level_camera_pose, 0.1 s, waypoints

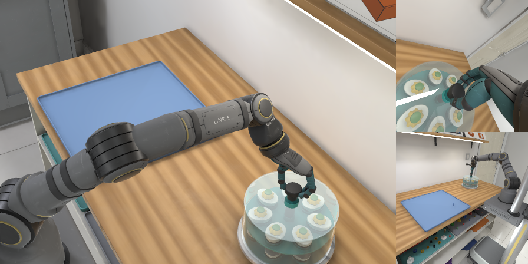R 212 850 830, -1 100 1, 89 2 -45, 30, tips 12 17 104, 21 60 105, 5 60 105. Base. Camera 1021, 0 64 77, 100 0 0
R553713457499600501589502455030t500500500i500500500m500500500 B500500500

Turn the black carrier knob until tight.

R553712458500600501545501411016t502517496i499492498m500493498 B500499500
